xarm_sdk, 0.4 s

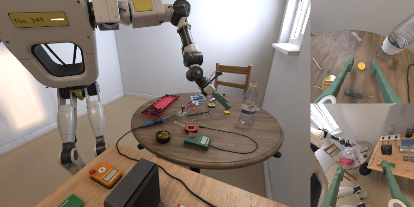R 420 -98 485, 9 88 -47, 95 -23 -24, 124. L 340 847 60, 31 64 -70, 90 -43 0, 56. Camera 991 287 415, -90 21 -39, 25 96 -7
right.set_servo_cartesian([420.4, -98.4, 484.8, -153.6, -58.1, 53.7])
right.set_gripper_position(850)
left.set_servo_cartesian([339.9, 846.9, 59.6, -179.9, -45.6, 64.3])
left.set_gripper_position(384)

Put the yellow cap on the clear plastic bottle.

right.set_servo_cartesian([420.5, -98.1, 484.8, -153.6, -58.1, 53.7])
left.set_servo_cartesian([347.2, 856.6, 30.2, -179.9, -45.5, 64.7])
left.set_gripper_position(336)
